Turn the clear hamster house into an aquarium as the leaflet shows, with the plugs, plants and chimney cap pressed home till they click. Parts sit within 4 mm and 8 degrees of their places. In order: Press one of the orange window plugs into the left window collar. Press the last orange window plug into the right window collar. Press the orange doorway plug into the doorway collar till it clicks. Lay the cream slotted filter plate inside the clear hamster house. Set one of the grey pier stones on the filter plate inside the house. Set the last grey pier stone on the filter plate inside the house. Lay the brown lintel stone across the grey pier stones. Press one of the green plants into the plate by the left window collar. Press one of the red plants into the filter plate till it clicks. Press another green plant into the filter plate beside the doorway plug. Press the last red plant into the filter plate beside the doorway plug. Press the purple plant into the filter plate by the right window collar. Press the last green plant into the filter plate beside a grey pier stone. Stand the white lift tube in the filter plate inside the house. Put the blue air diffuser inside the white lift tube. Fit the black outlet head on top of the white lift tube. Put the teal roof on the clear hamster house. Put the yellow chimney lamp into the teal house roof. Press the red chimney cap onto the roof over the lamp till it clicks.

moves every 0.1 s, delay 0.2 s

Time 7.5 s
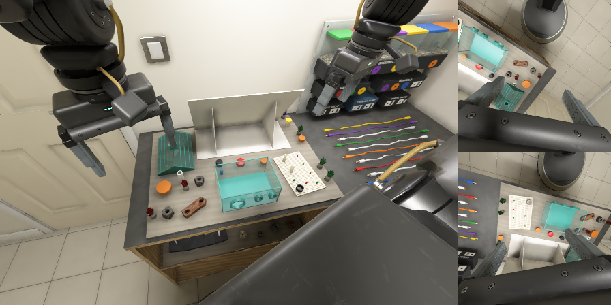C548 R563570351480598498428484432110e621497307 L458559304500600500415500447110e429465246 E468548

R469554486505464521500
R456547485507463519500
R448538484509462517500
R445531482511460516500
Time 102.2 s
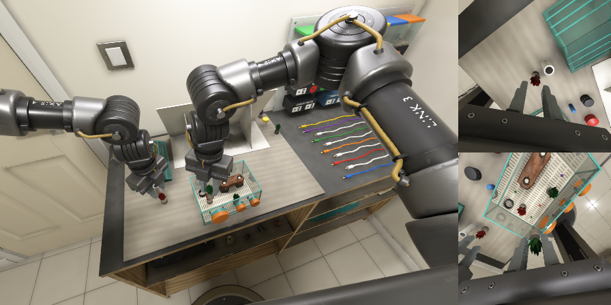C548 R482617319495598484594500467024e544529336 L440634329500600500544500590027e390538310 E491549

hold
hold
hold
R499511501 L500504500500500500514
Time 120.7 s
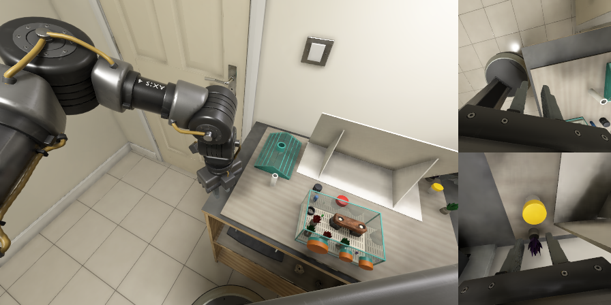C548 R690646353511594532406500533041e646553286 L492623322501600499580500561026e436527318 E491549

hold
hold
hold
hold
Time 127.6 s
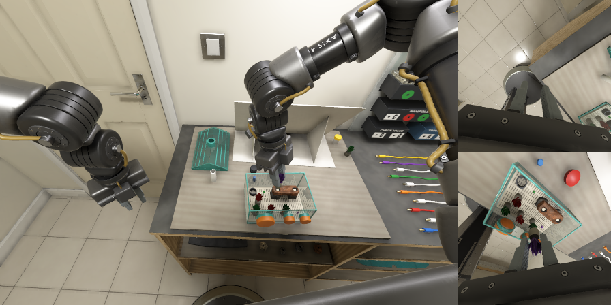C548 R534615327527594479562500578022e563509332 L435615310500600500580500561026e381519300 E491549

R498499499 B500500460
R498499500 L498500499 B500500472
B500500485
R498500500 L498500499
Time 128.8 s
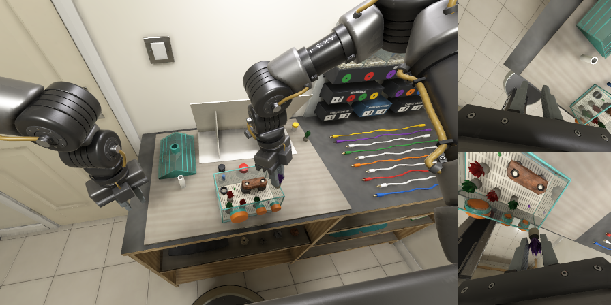C548 R532617328527594480561500579022e561515334 L435615310500600500579500561026e381519300 E491549

R500542500
R501541499e496537508
R500533499e502535507
R500524499
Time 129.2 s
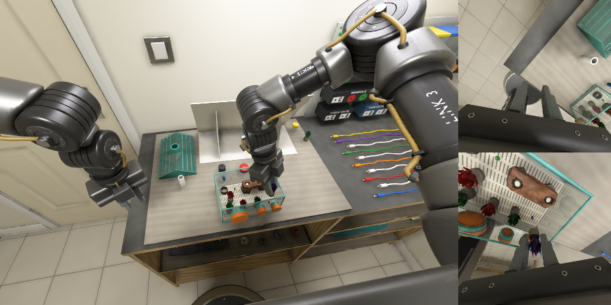C548 R531635328527594479561500579022e559529338 L435615309500600500580500561026e381519300 E491549

R500516500
R500512500
R500510499
R501510499
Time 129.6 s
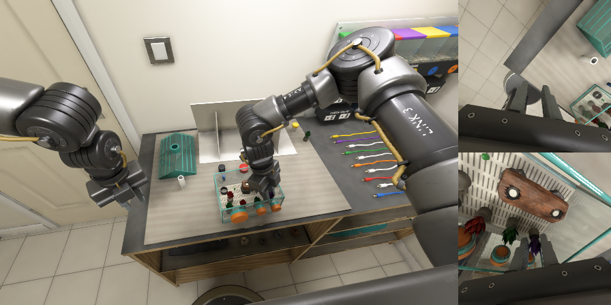C548 R531643327527594479561500579022e559537339 L435615309500600500579500561026e381519300 E491549

R501511499
R501513499
R501513499
hold
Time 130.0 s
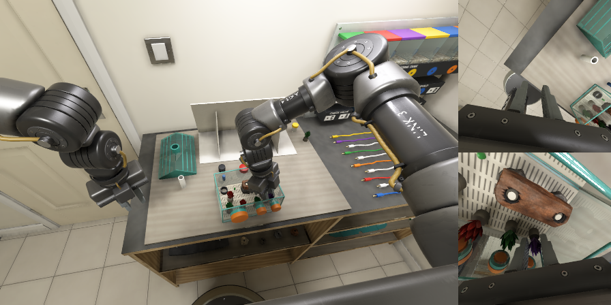C548 R532644328528594480561499580022e558539340 L435615310500600500579500561026e381519301 E491549

R500509500
R500506500
R500503501
R499500501
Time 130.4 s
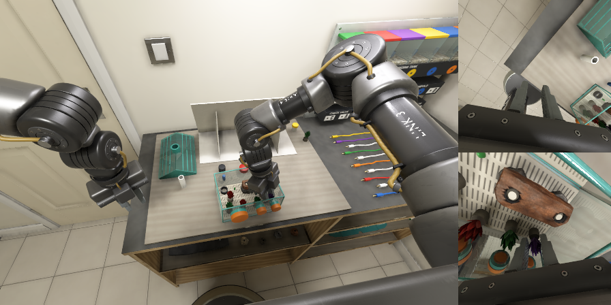C548 R532644328529594480560499580022e558538340 L435615310500600500579500561026e381519301 E491549

hold
hold
hold
R500500500500501501510
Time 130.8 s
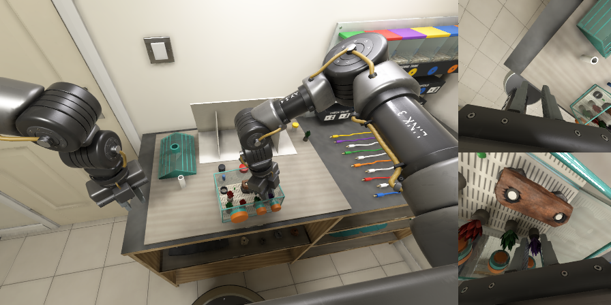C548 R531644327528594480560499580022e558538339 L435615309500600500580500561026e381519300 E491549

R500500500500501501503
R500492500
R500478500
R501462501500500500500
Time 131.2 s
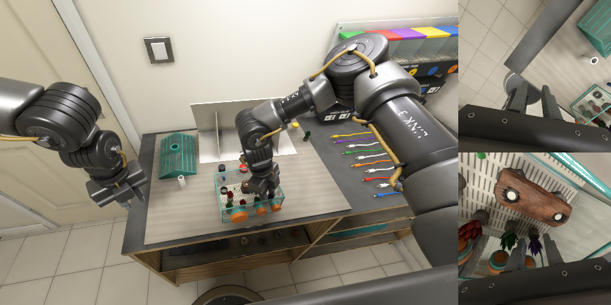C548 R531643327527594480561499579025e559537339 L435615309500600500579500561026e381519300 E491549

R504448502
R513452511503503501500
R528471526507509502500e537472491
R541492538510513503500
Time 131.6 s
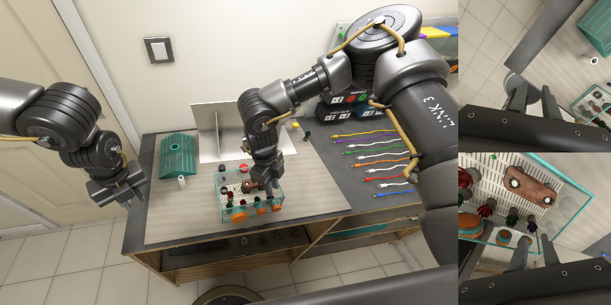C548 R533625329527595481562498579025e565524337 L435615309500600500579500561026e381519300 E491549

R548504544511514504500
R548509544511515505500
R547510544511515505500
R546510543511515505500e550516487
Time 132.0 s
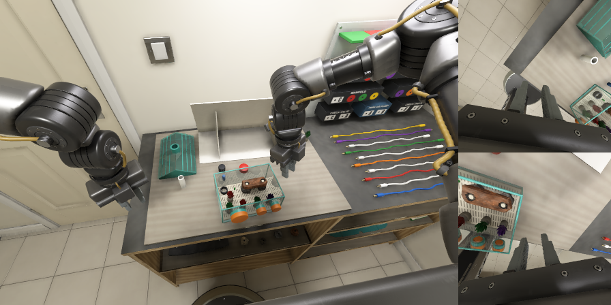C548 R553625347517598491578492562025e584522333 L435615309500600500579500561026e381519300 E491549

R547510544511515505500e547519486
R548510544511515506500e543520485
R548510544511515507500e540523484
R547510544510515508500e534523485
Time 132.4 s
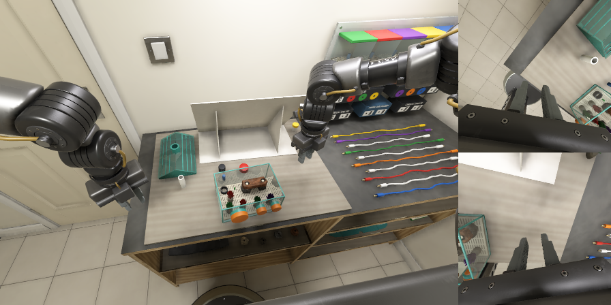C548 R572629365509600503590491544025e603528328 L435615309500600500580500561026e381519300 E491549

R547510544509515508500
R543509547509514508500
R536509550509513507500
R519507553507510506500
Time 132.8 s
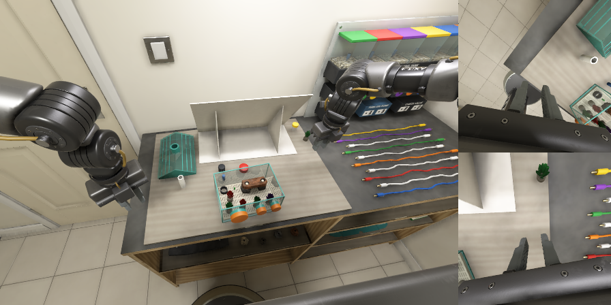C548 R590632383500599514597497524025e613536323 L435615309500600500579500561026e381519300 E491549

R496504555504506503500
R481501551
R476500539
R483499524501500500500
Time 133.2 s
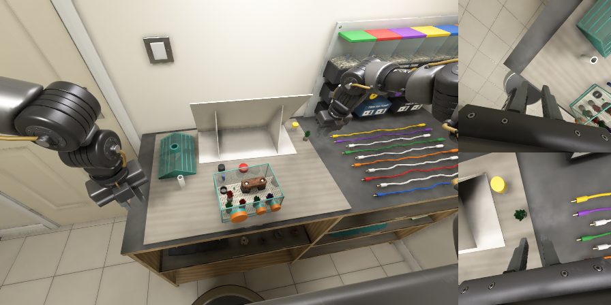C548 R590634401497598518599500516025e601543330 L435615309500600500580500561026e380519300 E491549

R491500510
hold
hold
hold
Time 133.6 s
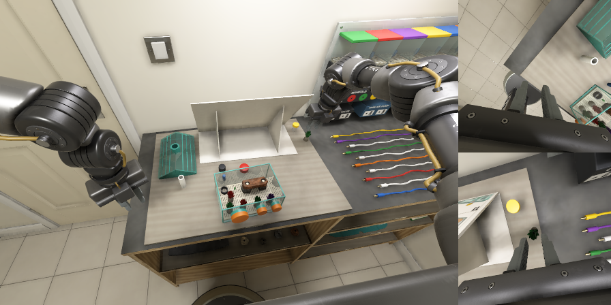C548 R586634407497598519599500516025e592545334 L435615309500600500579500561026e381519300 E491549

hold
R499499500
hold
R500499499
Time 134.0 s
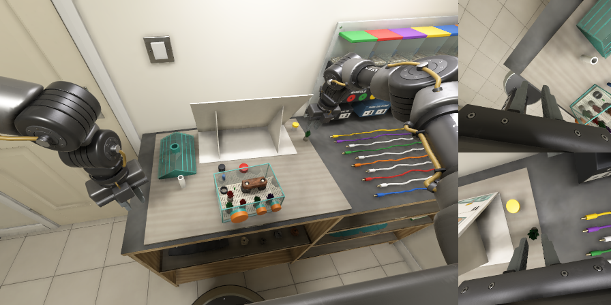C548 R586634407497598519599500516025e592545334 L435615309500600500579500561026e381519300 E491549

hold
hold
hold
R500504500500500500516
